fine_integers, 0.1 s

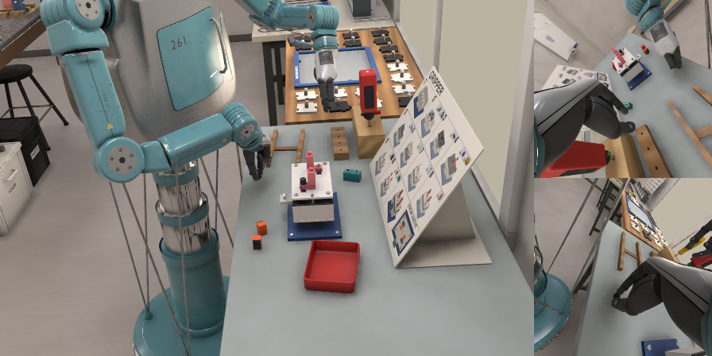R 240 45 836, -5 0 -100, -8 100 0, 2, tips 15 33 124, 16 58 126, 7 43 70. L 332 248 954, 0 0 -100, -57 82 0, 9, tips 15 -30 124, 16 -64 126, 6 -44 74. Base. Camera 1004 -1034 1599, -49 71 -51, 85 52 -9
23960,4481,83621,1161,-30846,-19,236,1494,3317,12404,1609,5770,12555,654,4337,7006,33163,24753,95356,-9312,29956,-23,921,1503,-2974,12416,1574,-6422,12566,613,-4367,7447,0,0,0

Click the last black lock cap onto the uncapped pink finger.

24086,4474,83643,-443,-29702,-72,30,1510,3657,12304,1582,5398,12438,648,4326,7004,33151,24756,95355,-9314,29960,-9,916,1521,-2999,12490,1565,-6402,12564,609,-4373,7465,13,8,-5
